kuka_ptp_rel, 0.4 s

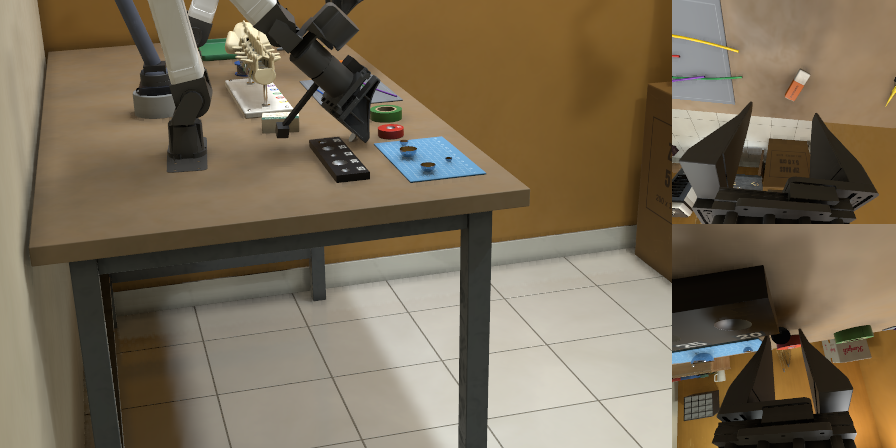R joints -4 -11 150 -2 78 -12, 372 -292 13, 68 17 -71, -23 97 2, 36. L joints 1 23 77 78 91 2, 396 295 117, 2 1 -100, -3 100 1, 75. Camera 125 -2072 548, 10 92 -37, 99 -12 -3

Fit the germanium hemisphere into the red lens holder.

R: PTP_REL {A1 0.03, A2 0.06, A3 -5.01, A4 8.90, A5 0.30, A6 -0.78}
